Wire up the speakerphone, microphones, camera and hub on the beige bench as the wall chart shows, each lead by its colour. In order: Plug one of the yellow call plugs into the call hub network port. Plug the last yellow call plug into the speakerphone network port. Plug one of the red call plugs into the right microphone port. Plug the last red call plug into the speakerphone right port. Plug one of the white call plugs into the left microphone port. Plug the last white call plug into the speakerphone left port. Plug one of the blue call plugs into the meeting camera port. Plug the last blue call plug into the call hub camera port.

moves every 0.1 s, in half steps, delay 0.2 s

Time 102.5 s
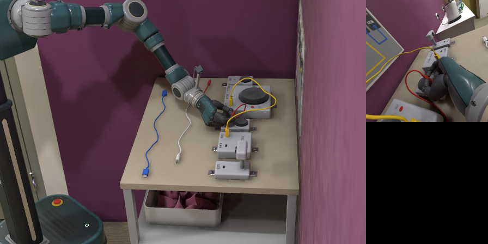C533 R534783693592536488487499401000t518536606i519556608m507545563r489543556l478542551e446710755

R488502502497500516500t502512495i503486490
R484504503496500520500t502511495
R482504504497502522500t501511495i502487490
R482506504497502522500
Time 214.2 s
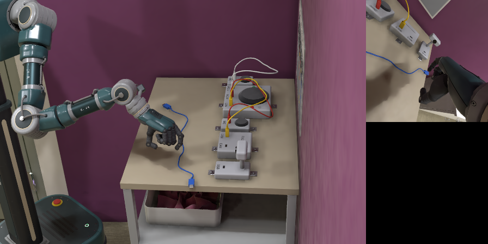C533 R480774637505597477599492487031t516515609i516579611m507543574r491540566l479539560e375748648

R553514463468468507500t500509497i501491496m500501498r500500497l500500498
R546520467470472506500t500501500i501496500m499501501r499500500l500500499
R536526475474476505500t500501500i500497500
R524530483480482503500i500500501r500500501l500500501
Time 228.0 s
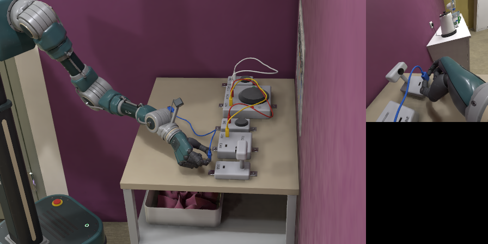C533 R511782633587547487489493401006t521532607i518560608m506546562r490543555l478542550e412768720

hold
hold
R510498499
R524500496
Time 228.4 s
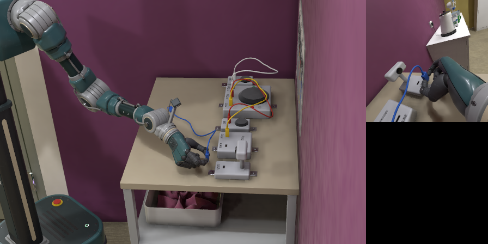C533 R511782633587547487489493401006t521532607i518560608m506546562r490543555l478542550e410769720

R539504495498500501500
R545506495498502501500e548474492
R541508496498502501500e547472494
R530508496498502501500
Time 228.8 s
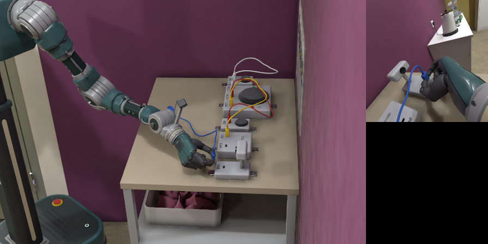C533 R518783632587548486489493401006t521532607i518560608m506546562r490543555l478542550e417765719

R516508499
R504508501
R498510501
R498510501
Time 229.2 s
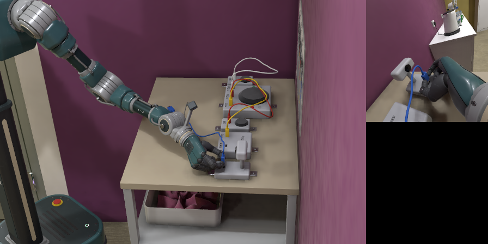C533 R523785632587548485488492401006t521532607i518560608m506546562r490543555l478542550e422762719

R498508501499500503500
R496510501
Rt501513493
R496510501t500515492i502488494
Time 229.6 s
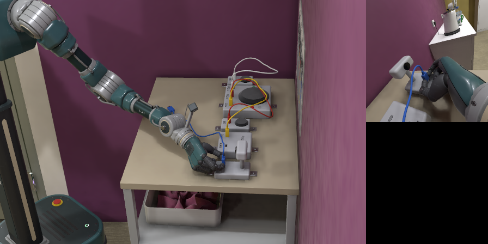C533 R523787631586548485488491401006t522532607i518560608m506546562r490543555l478542550e423761719

Rt500517491i503486492
Rt500519489i504484491
Rt500521488i504482489
Rt500523486i504480488
hold
R499512503
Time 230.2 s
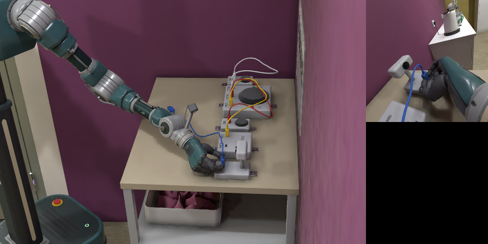C533 R523787631586548485488491401006t523532607i518560608m506546562r490543555l478542550e423761719

R499516504498500501500i504480487
R499522504496500501500
R499526504
R498530505499500503500
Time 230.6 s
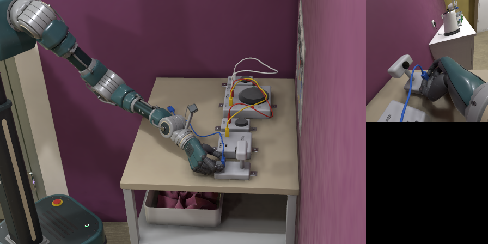C533 R523788631586548484487489401006t523532607i518560608m506546562r490543555l478542550e425760720

R498530505499500503500
R498532505t496522487i505479486
R498530505501500504500
hold
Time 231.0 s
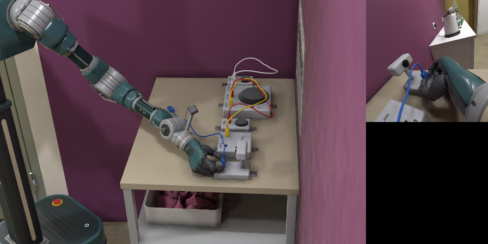C533 R523789631586547482487486402005t525533606i518560608m506546562r490543555l478542550e426759721

R498530505
hold
R497524503506500500500
R497516503511500501500
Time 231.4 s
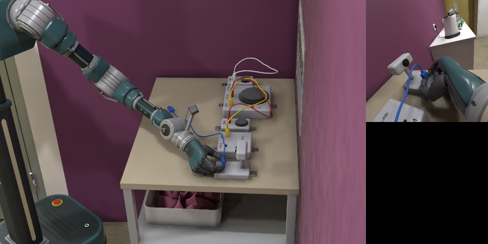C533 R523789631586548481487485402005t525533606i518560608m506546562r490543555l478542550e427758721

R497508503511500501500
R499502503510500499500
R499498503
R497498503
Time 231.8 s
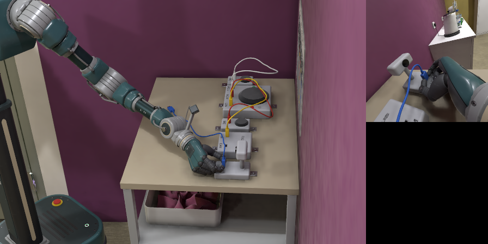C533 R523789631585550483488488401005t524533607i518560608m506546562r490543555l478542550e425760720

hold
hold
R496500501t498517491i503483490
Rt499506497i501494497
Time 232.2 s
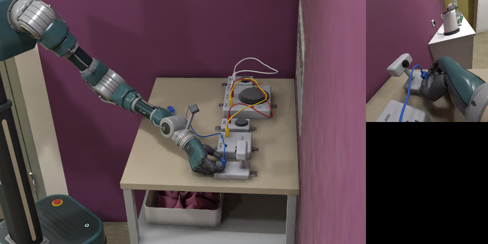C533 R523789631585549484487490401005t523533607i518560608m506546563r490543555l478542550e424761720

Rt500499500i499500500
Rt501499500i499501500
Rt501498500i500502500
Rt501497500i500502500
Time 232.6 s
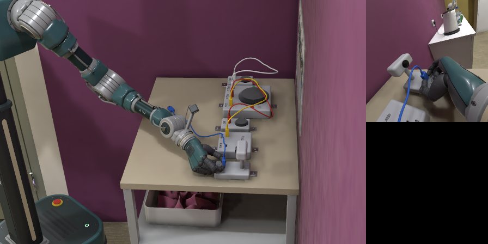C533 R523789631586549484487491401007t522531607i518561609m506546563r490543555l478542550e424761720

Rt499494500i499506499m500499502r500499502l500499501
R497490499505500502500t497495500i499506499m500498507r500497503l501497503
R497476497510500509500t495498499i499504499m500499506r500499505l500498504e495506480
R498464494513500513500i500501500m500499509r500499504l501499506e501502478
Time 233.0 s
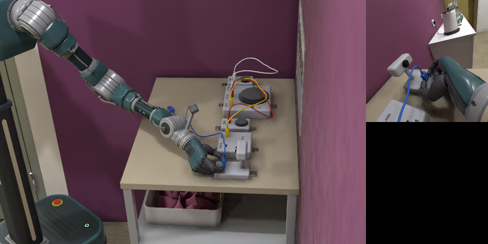C533 R523789632586549485488491401014t523527607i517566608m506545564r490542556l478541551e424761720

R497462497513500513500r500499506e511494483
R497472499509500507500t499501500r500499505l501500504e511492490
Rr500500504l500500502e508494493
Rt499500500
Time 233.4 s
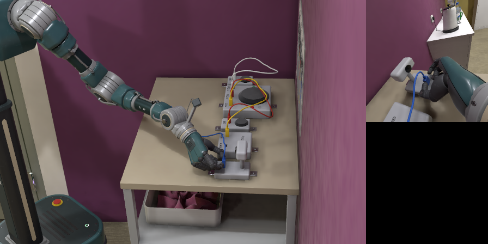C533 R523783631582557489488498401015t518526606i517568608m506543573r490540562l479540557e424761717

R498498501500500500500l500499501
Rt500501500i500498500
Rt500505500i500495500
Ri500495500
Ri501495500
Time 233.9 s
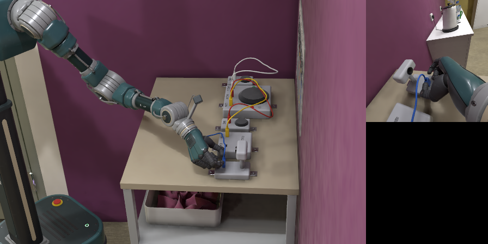C533 R523782631581558490488499401013t517527606i517567608m506543574r490540566l478539559e425760717

Ri501495500
Rt500502500i501494500
Rt500502500i500495500
Rt500501499i500497498
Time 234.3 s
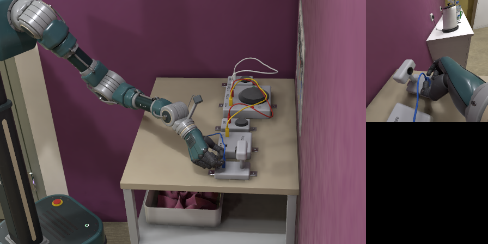C533 R523782631581558490488499401006t517531606i518560608m506543574r490540566l478539560e425760717

Rt501510495i502490494m500500498r500500498l501501498
Rt502518490i504483488m500500497r500500497
Rt503521487i505480485m500500497r500500497l501500497
Rm500500497r500500497l500500497
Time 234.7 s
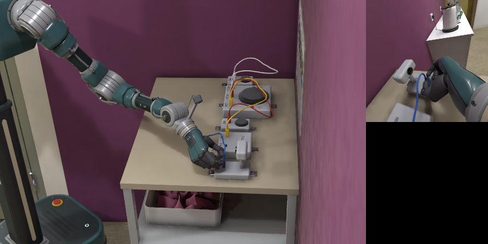C533 R523782631581558490488499401005t518531607i518560609m506543573r490540565l479539558e425760717

Rt502523486i505478485m500500497r500500497
Rm500500497r500500497l500501498
Rm500500497r500500497l501501498
hold
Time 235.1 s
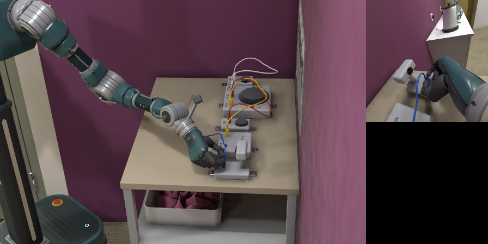C533 R523782631581558490488499401005t518532607i518560609m506543569r490540561l479540555e424761717

R498504501498500501500m500500497r500501497l500501498
R498508501496500501500
R498512501494500500500
R498516501m500501498r499501499l500501499
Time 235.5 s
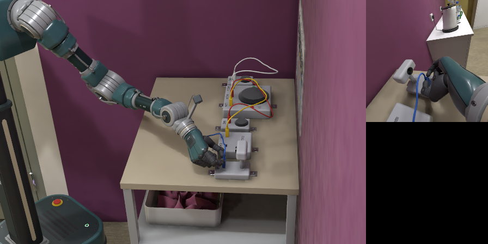C533 R523782631581558489488498401005t518532607i518560609m506543565r490541558l479541552e424760717

R498522501496500501500
R499524503497500503500
R499524503i505477483m500501499r500502499
hold
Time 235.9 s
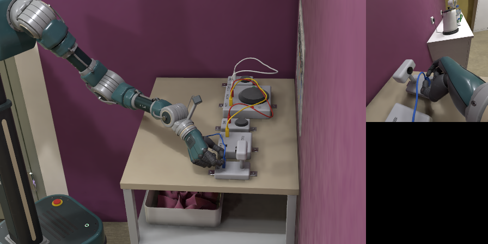C533 R523783631581557487488494401005t520532607i518560609m506544563r490542556l478542551e424761717

hold
R498510501504500501500
R498504501507502502500
R498500501506500500500
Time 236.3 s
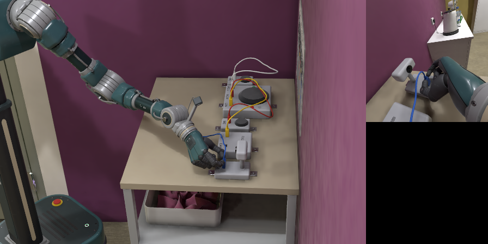C533 R523783631581557487488494401006t521532607i518560609m506545563r490543556l478542551e424761717

R498494501506500500500
hold
hold
hold
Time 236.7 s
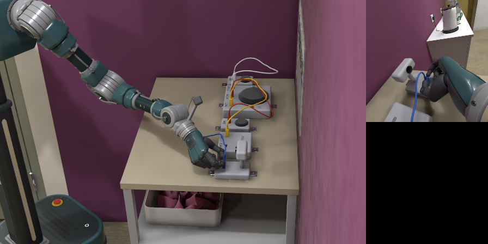C533 R523783631580559489488498401006t520532607i518560609m506545563r490543556l478542551e425760717

hold
hold
R496492499
hold
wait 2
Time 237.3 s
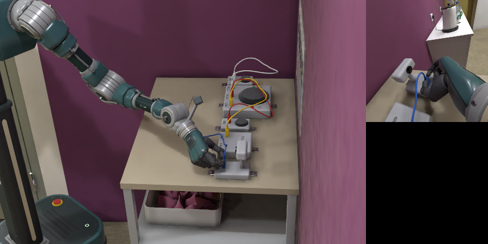C533 R523783631580559489488498401006t519532608i518560609m506545563r490543556l478542551e424760717

R497502499
R497508499t500518489i504482488
R496504499t499506497i501493497
R496500499t500499500i500501500
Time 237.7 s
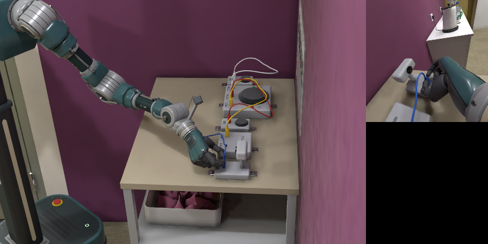C533 R523783631581558489488498401006t519532608i518560609m506545563r490543556l478542551e425760717

Rt500498500
Rt500498500i500503500
Rt500497500i500503500
Rt499494500i499507500m500499502r500499501l500499501
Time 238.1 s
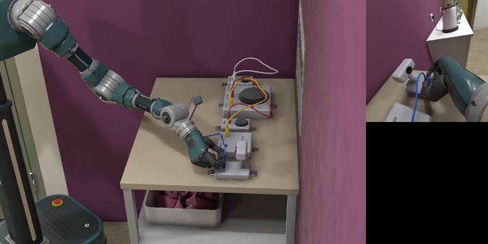C533 R523783631581558489488498401007t519530608i518560609m506545563r490543556l478542551e425760717

Ri499506499m500499505r500499502l500500503
Rt499498499m500500506r500498506l500499504
Rt499501499m500500506r500499504l501497504
R498500501m500500506r500499506l501497504
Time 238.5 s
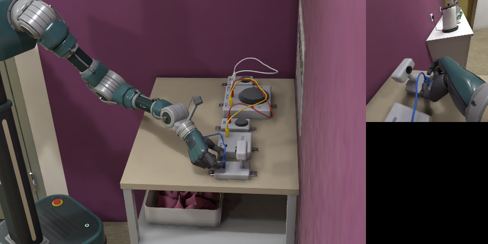C533 R523783631580558489488498401016t518525607i517567608m506544566r490542558l478542553e425760717

Rm500499505r500499505
Rr500499503
Rr500500502l500500501
Rl500500501
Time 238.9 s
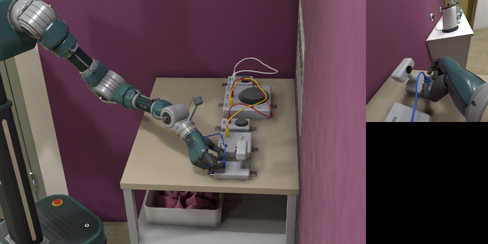C533 R523783631580558489488498401015t517526607i517568608m506544574r490540565l479538558e425760717

R489492504500498500500
R476482510498492501500l500501501
R463474521495480504500e442540478
R457468534491466505500e416550459
R456468549490456508500t500498500i500501500e405548444
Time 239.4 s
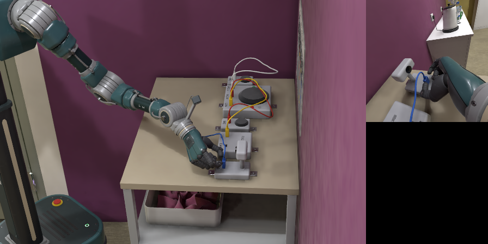C533 R520781633581559492492497400015t517526606i517568608m506543574r490540566l478539559e419765716

R457468559488450508500e401538435
R458468568488448508500e405528427
R459470571489446510500
R462472574489446510500
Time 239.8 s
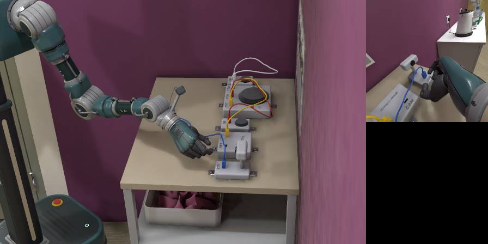C533 R513776642577563508518490402017t517525606i517569608m506543574r490540566l478539559e404772708

R465474576489446510500
R465474576489446510500
R467474575488446508500
R467474577488446508500
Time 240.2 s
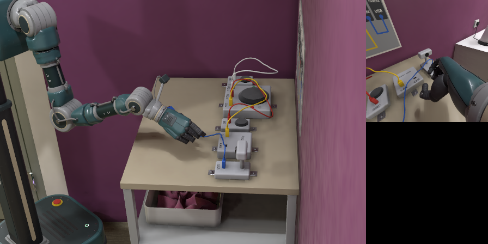C533 R504771659565570529553485417017t517524606i517569608m506543574r490540566l478539559e387774694

R468476579489446510500
R468478579489446510500
R470480578489446510500
R472480577489446510500
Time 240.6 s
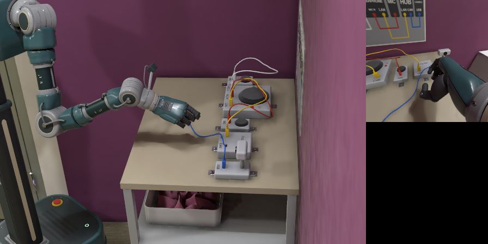C533 R496766677544578545584484448017t517524606i517569608m506543574r490540566l478539559e379769676

R472480577489446510500
R474484577489446510500
R474486577489446510500
R475490574489446510500
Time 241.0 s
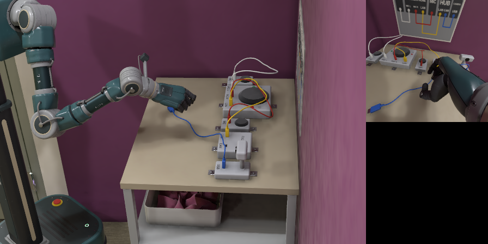C533 R489763691523584550597486479017t517524606i517569608m506543574r490540566l478539559e380764668

R475494570489446510500
R479500562489452510500
R485506549490458508500
R489510536494468506500
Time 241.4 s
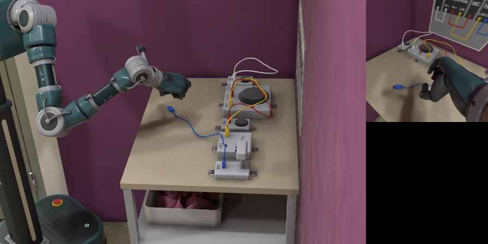C533 R482762707495589545597495523017t517524606i517569608m506543574r490540566l478539559e391756658

R491516522497480503500
R494514513498490501500
hold
hold
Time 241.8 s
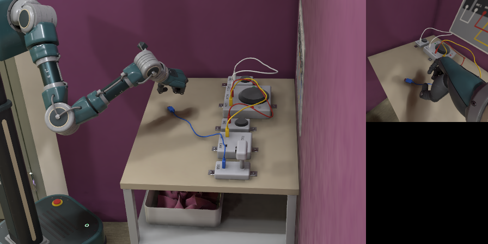C533 R479765714483591539591500541017t517524606i517569608m506543574r490540566l478539559e395754657

R500500500500500500500
hold
hold
hold
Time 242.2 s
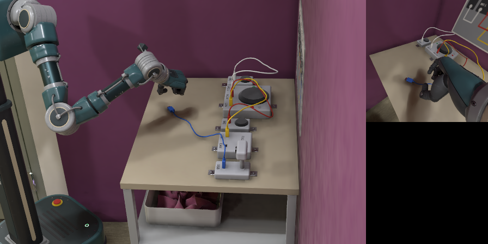C533 R480765714482591538591500542017t517524606i517569608m506543574r490540566l478539559e395754657

R498508513
R501522527500498500500
R503550539501496502500
R504572543500494500500
R502580535
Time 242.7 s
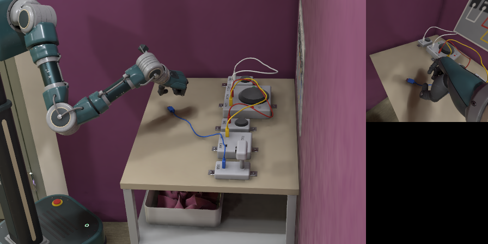C533 R480770718481591538590500544017t517524606i517569608m506543574r490540566l478539559e396755659

R500574525500498500500
R499558515
R498540507
R498520501499500498500
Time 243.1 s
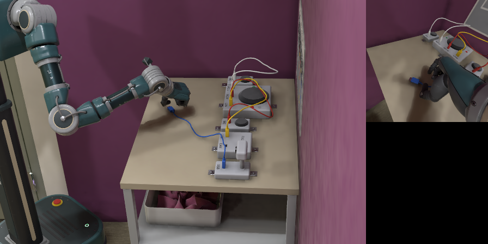C533 R481785724480590538589501546017t517524606i517569608m506543574r490540566l478539559e394759664

hold
hold
hold
R493506511
R488514521
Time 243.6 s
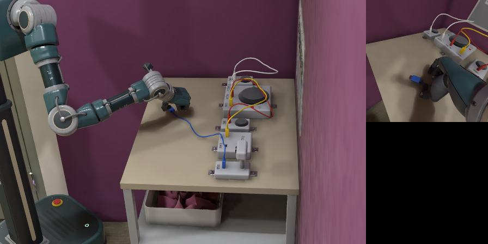C533 R481788724481591538589500546017t517524606i517569608m506543574r490540566l478539559e393760664

R484524527
R484530527
R488532519
R493530511501500497500
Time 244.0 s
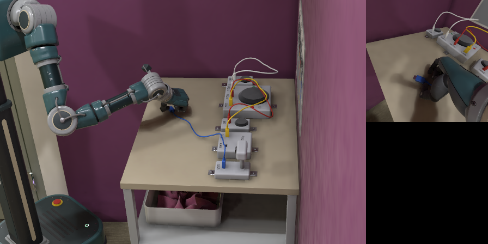C533 R478793729481591538589500546017t517524606i517569608m506543574r490540566l478539559e391762666

R496524506
R496516501
R496516501i500501500
hold
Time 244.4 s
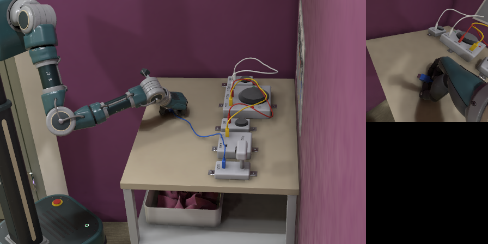C533 R478796730482591538589498546017t518524605i517569607m506543574r490540566l478539559e390763668

Rt498499502
Ri499501501
R496510501
R496494501t497499503
R496478501
R499478503
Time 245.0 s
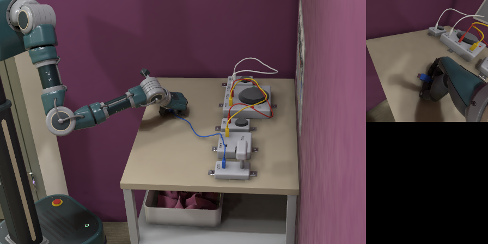C533 R477796730481591538589499546017t517525606i517570608m506543574r490540566l478539559e390763668

R498486501t501500500
Rt501500499
R498498501t501500499
hold
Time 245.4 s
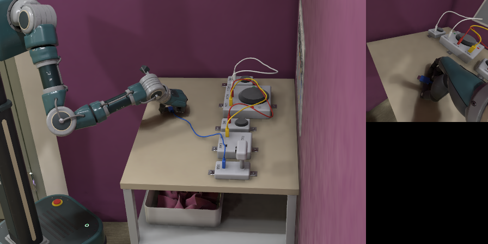C533 R477793730481591538589499546018t516524608i517570608m506543574r490540566l478539559e391762667

hold
hold
R500500500
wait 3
R498478501497500499500
R500456500492502496500
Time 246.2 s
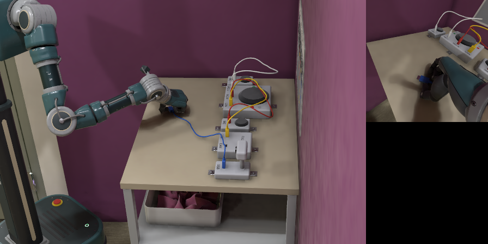C533 R478793730481591538589499546018t516524607i517570608m506543574r490540566l478539559e391762667

R502444495480502490500
R505448490469500485500
R504470488468500486500
R503496490472500486500
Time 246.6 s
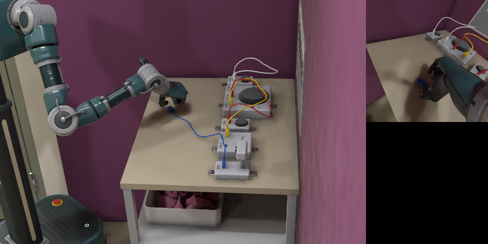C533 R479784728488596526589499545018t516524607i517570608m506543574r490540566l478539559e394759664

R502518493480500490500
R499526498488500496500
R497520499
hold
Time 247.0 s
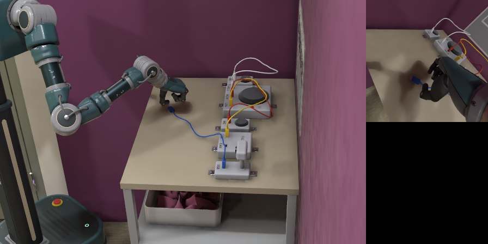C533 R480785726494599512589500545018t516524607i517570608m506543574r490540566l478539559e396758663

R498500501499500498500
hold
hold
hold
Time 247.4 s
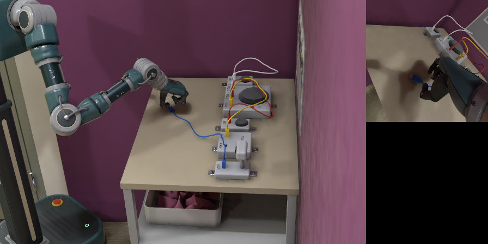C533 R480787726495599511589500545018t516524607i517570608m506543574r490540566l478539559e395759663

R494512508
R489526518
R488534519
R490536514502498499500
R496530506
